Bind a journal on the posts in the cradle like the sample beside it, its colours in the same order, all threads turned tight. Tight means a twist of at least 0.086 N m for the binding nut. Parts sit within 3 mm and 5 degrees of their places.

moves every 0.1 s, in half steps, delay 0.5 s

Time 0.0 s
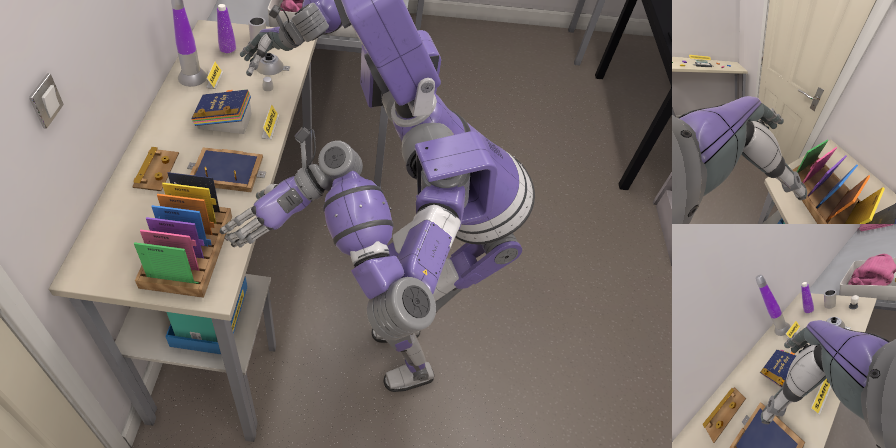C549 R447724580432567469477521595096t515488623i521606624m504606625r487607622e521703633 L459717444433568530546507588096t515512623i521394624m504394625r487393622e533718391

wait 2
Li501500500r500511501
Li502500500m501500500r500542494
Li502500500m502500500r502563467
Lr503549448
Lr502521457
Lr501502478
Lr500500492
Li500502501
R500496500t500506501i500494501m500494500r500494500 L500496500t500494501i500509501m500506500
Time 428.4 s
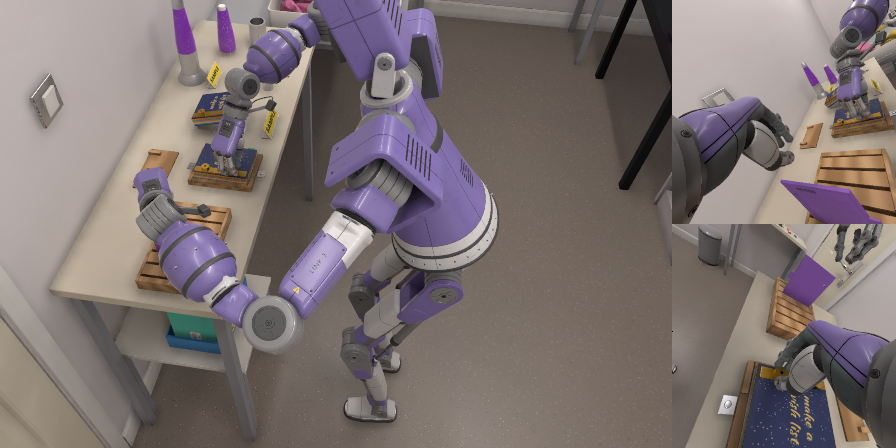C549 R438772531500600500444500417012t514532624i524558626m506559625r490540559e502705602 L409736472482589542536546419013t515467624i524439625m507439625r490460566e478719383

R500500500500618500500
R500500500500620500500t504512496r499501499
R499500498500612500500e440558417
R499500498502596499500
R501500497502582499500t502508498i499495498m500496499e444510437
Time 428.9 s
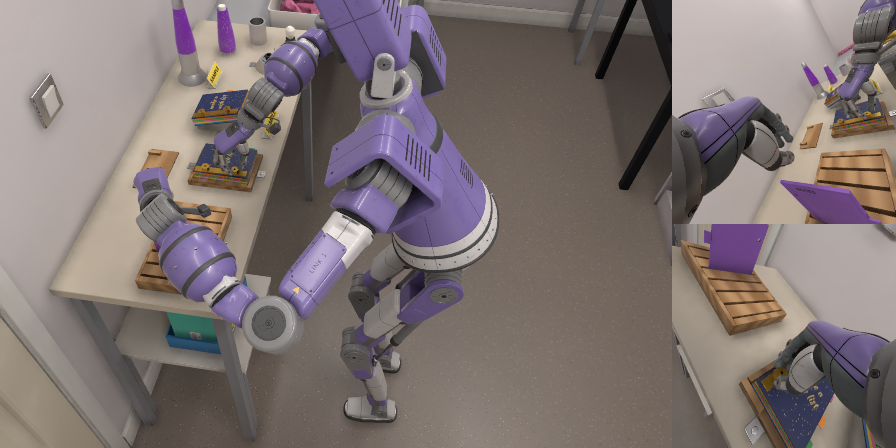C549 R438772531500600500402500483012t514532624i524557626m506559625r490542557e501716598 L410736472482589542536546419013t515467624i524439625m507439625r490460566e478719383

R502500499502552499500t500502500i500499500m500499500e452482466
R502500499502522499500t500499500i500501500m500501500
R502500499501506497500t500499500i500502500m500501500e488488496
R502500499501488497500t500498500i500502500m500502500
R500500500501442497500t500497500i499502500m500502500
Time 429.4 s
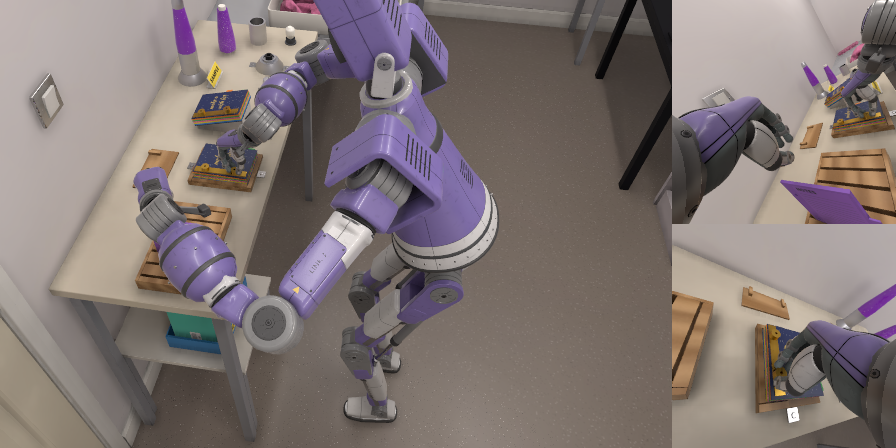C549 R438772531499600499430500572012t515531624i524557626m506559625r489543556e488728580 L409736472481589542536546419013t515467624i524439625m507439625r490460566e478719383

R500500500500400500500t500496500i500507499m500505499r501499503
R501500502500380500500t501498500i500507499m500505499r501499505e562442589
R503500501500378500500i500505500m500503500r500499505
R502498499500378500500r500499506
R500498500500384500500r500499505e548440549
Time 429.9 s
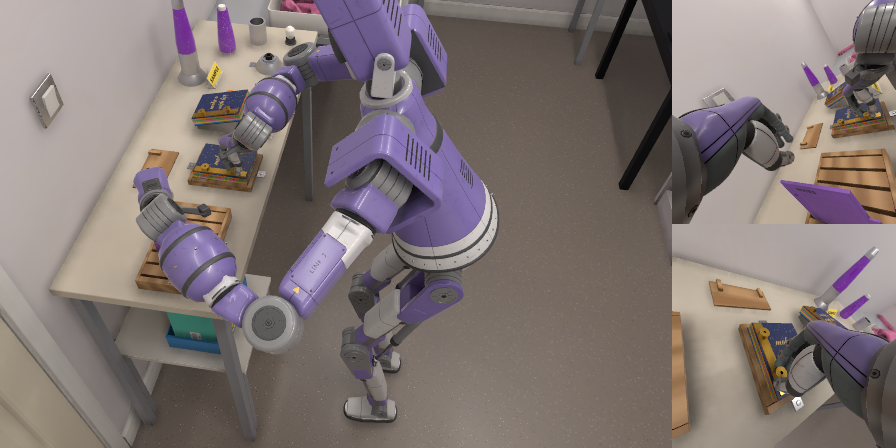C549 R438772530499600500437500577017t514529624i524560626m506562625r489543555e486723582 L409736472481589542536546419013t515467624i524439625m507439625r490460566e478719383

R500498500498396501500r500499504e524436532
R498498501498412501500
R498500501498422501500
R496498501498426501500
R496498501498430501500
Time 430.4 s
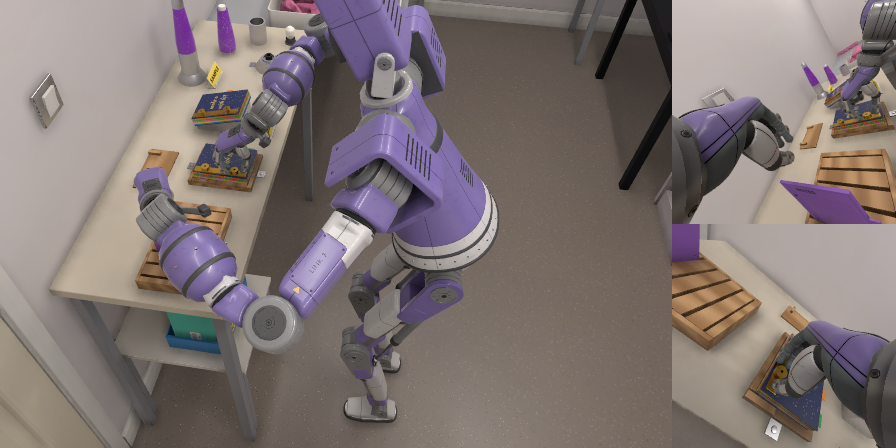C549 R438772530500600501401500483026t515527624i524567626m506567625r490541563e501709600 L410736472482589542536546419013t515467624i524439625m507439625r490460566e478719383

R498498501500432500500
R500498500500422500500e476530481
R499498498500408500500e470554468
R502502499500398500500t500503500i500495499m500497500
R499500498500390500500t500504500i500494499m500496500
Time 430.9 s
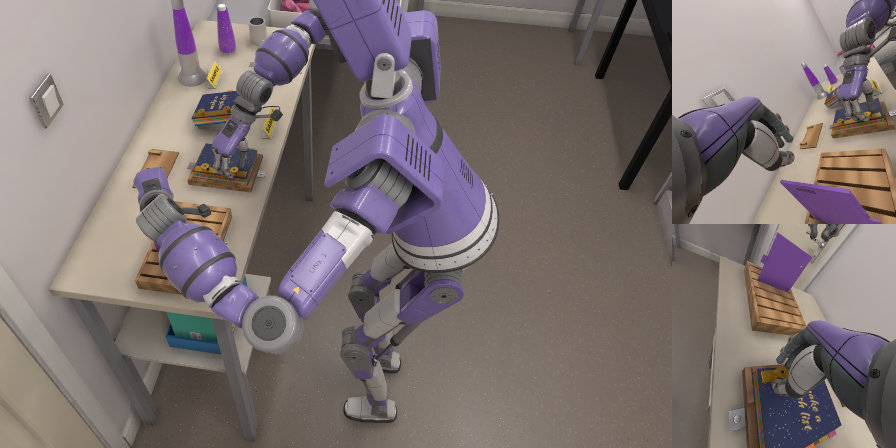C549 R438772531499600500440500420025t515527624i524567626m506567625r490540566e499699602 L410736472481589542536546419013t515467624i524439625m507439625r490460566e478719383

R499500498500396500500t500504500i500495500m500496500
R499498498500438500500t500504500i500496500m500496500
R500500500502478499500t500499500i500496500m500496500
Ri500497500m500496500
Ri499500500m500495500
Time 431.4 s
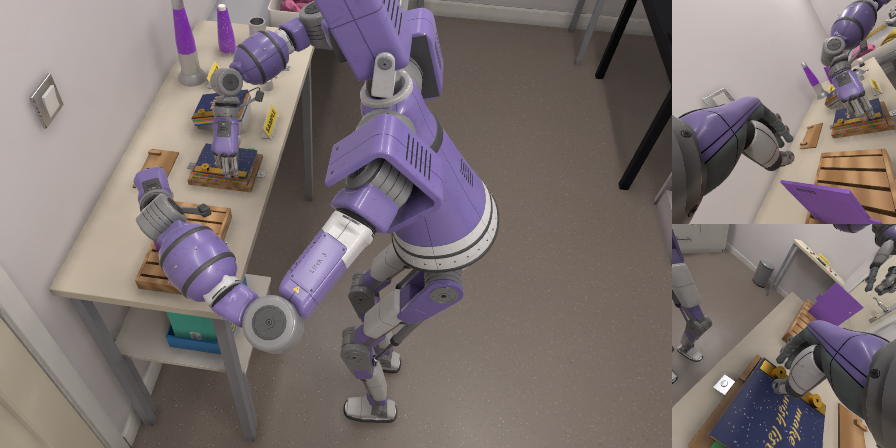C549 R438772531499600500525500403020t515529624i524563625m506564625r490540566e488707592 L410736472481589542536546419013t515467624i524439625m507439625r490460566e478719383

R500500500500514500500t500502500i499499500m500499500
R501502502500558500500t501508499i499496499m500498499r500500499e536492538
R499502504500596500500t501513497i499493498m500496497r500500497
R501500504500610500500t502514496i499493497m500494497
R503500501500606500500t502514496i499491497m499492497r500500497
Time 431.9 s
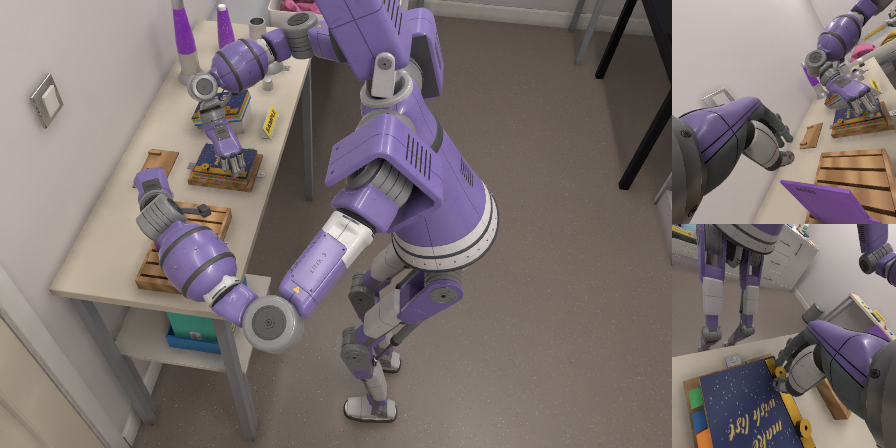C549 R438772531500600499551500414016t515529624i524560626m506559625r490540566e483708587 L410736472481589542536546419013t515467624i524439625m507439625r490460566e478719383

R502500499500598500500t503513496r500500497
R502500499498586501500
R502500499498582501500t503514496m500494497r500501497e535512516
R502500499498582501500
R501500497498582501500
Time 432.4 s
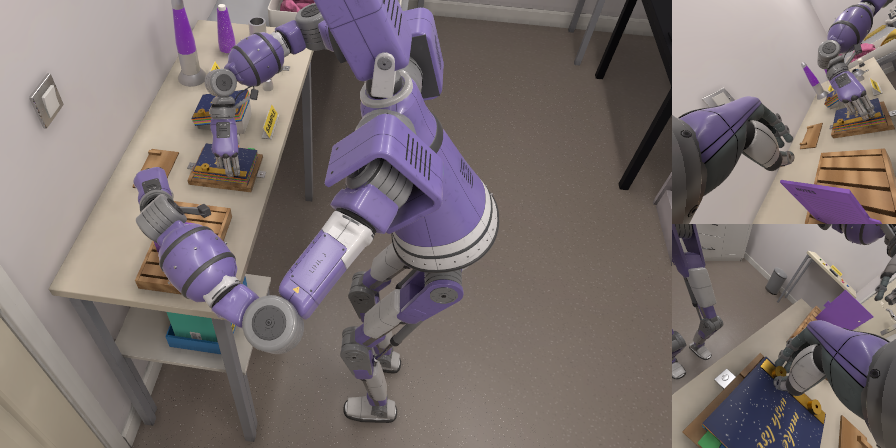C549 R438772531500600501488501401012t514532624i524560625m506559625r490540563e496706599 L410736472482589542536546419013t515467624i524439625m507439625r490460566e478719383

R501500497501586502500t504514496r500501498
R501500497501600502500
R501500497501614502500
R501500496499620503500r500501499
R499498496499618503500e436562425
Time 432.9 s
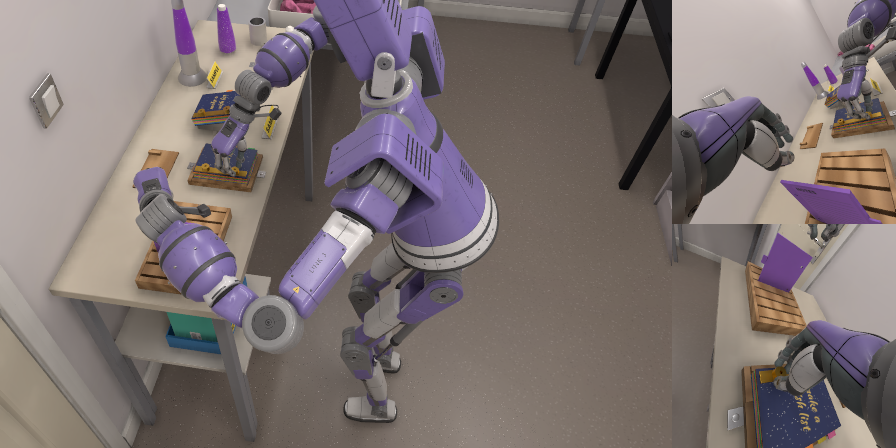C549 R438772531500600500418500443012t514531624i524559625m506558625r490541559e504708602 L409736472482589542536546419013t515467624i524439625m507439625r490460566e478719383

R499498496500610500500
R499498498502598499500
R501498496502578499500t502509498i499495499m500497499e448508440
R499498496501548502500t500502500i500499500m500499500e455478469
R499498498501522502500t500499500i500500499m500501500e473474490
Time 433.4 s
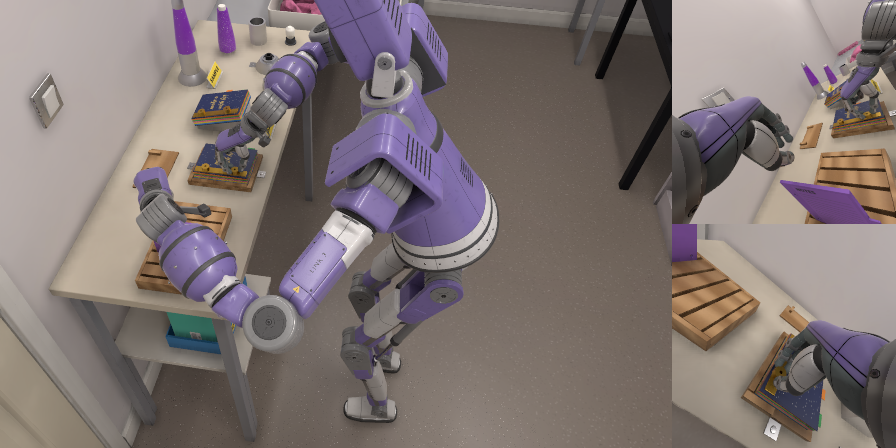C549 R438772531500600499404500527012t514531624i524559625m506558625r490543556e495723590 L410736472482589542536546419013t515467624i524439625m507439625r490460566e478719383

Rt501498500i500501500
R499500498502484499500t501498500i500502500m500502500
R497500499502436499500t501497500i500503500m500502499
R500500500500398500500t501496500i500506500m500506500r500499503e546450579
R503500501500380500500t501499500i499505500m500506500r500498506
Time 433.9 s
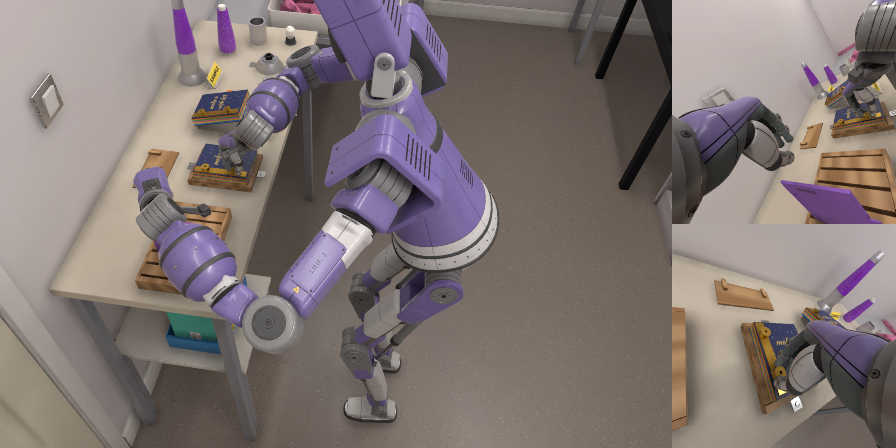C549 R438772531499600499442500581014t513530625i525559626m506559625r490543556e485726579 L409736472481589542536546419013t515467624i524439625m507439625r490460566e478719383

R503500501500376500500m500504500r500498507
R500500500500376500500r500499505e563440567
R500498500498384501500r500499504
R501498502498400501500e523440530
R501498502498414501500
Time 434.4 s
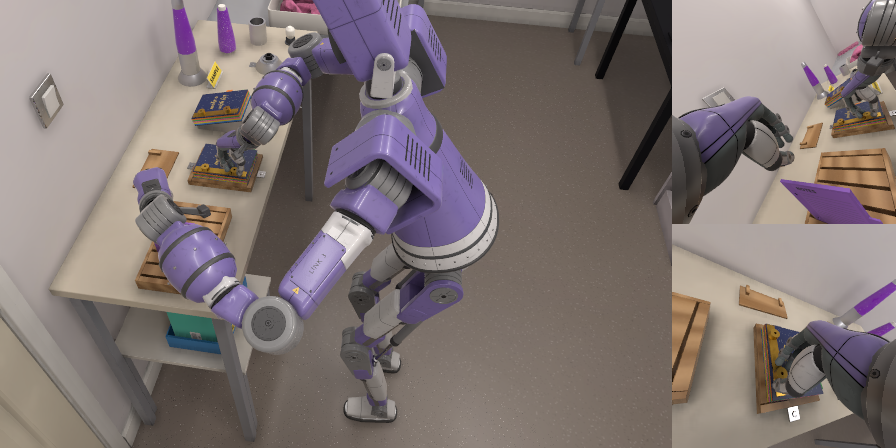C549 R438772531500600500406500534025t515526624i524566626m506566625r490542559e492717591 L410736472482589542536546419013t515467624i524439625m507439625r490460566e478719383

R498498501498422501500
R498498501500426500500
R496498501500428500500
R498500501500430500500
R497500499500422500500e478536480
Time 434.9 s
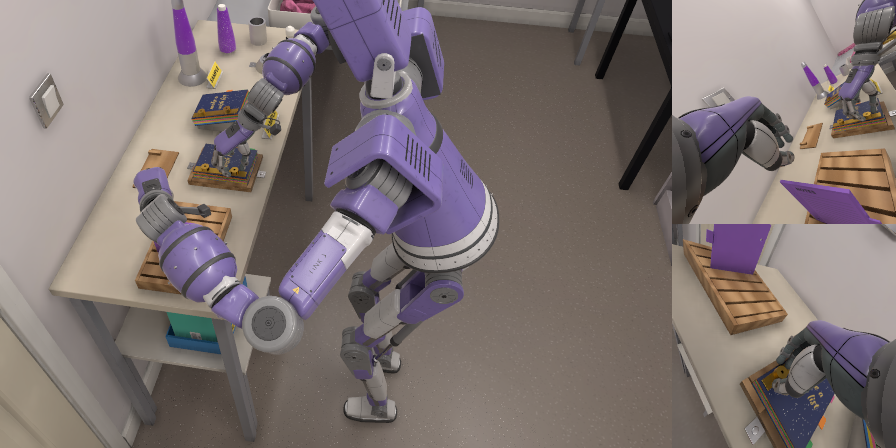C549 R438772531500600501414500449025t515527624i524567626m506567625r490540566e501703602 L410736472481589542536546419013t515467624i524439625m507439625r490460566e478719383

R499500498499408498500e470558468
R502500499499398498500t500505500i500495500m500496500
R502500499500388500500i500494500
R499498498500400500500t500505500i500494500m500496500
R499498498500440500500t500505500i500494500m500496500
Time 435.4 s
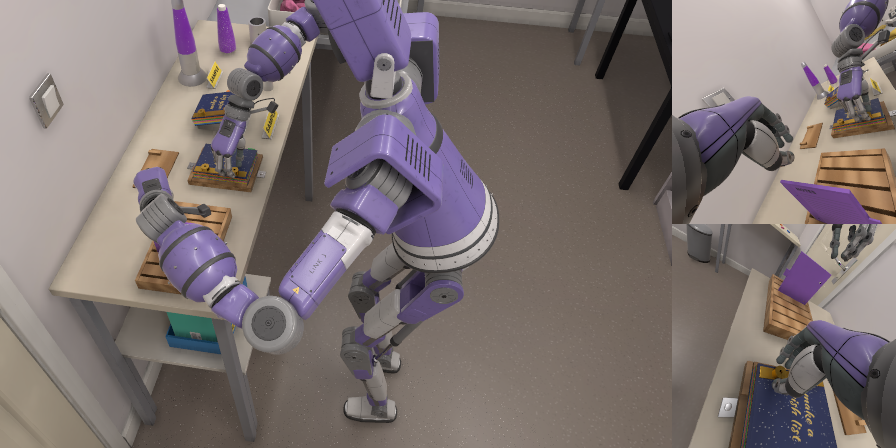C549 R438772531499600501471501404025t515527624i524567626m506567625r490540566e496701600 L410736472481589542536546419013t515467624i524439625m507439625r490460566e478719383

Rt500501500i500494500m500496501
Rt500501499i500499499m500496500
Rt500505499i499496499m500499500
R500502500502518499500t501511497i499494498m500498498r500500499
R500502500502562499500t501516496i498491498m500496498r500500497e539492540
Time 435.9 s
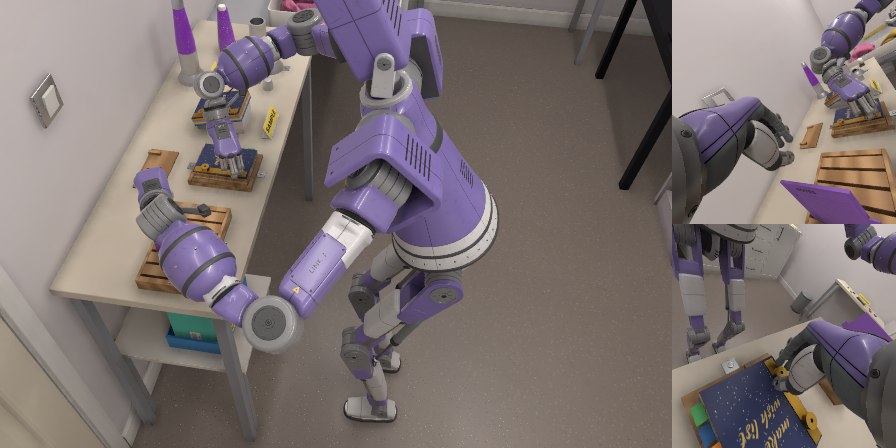C549 R438772531500600499548499412016t515530625i524561626m506562625r490540566e483708587 L409736472482589542536546419013t515467624i524439625m507439625r490460566e478719383

R501502502500598500500t501517495i498492497m500495497
R501500502499608503500i498492497r500500497
R500500500498604501500t504516495i498491497m500493497r500500497e560480547
R498500501498594501500
R500500500498586501500r500501497
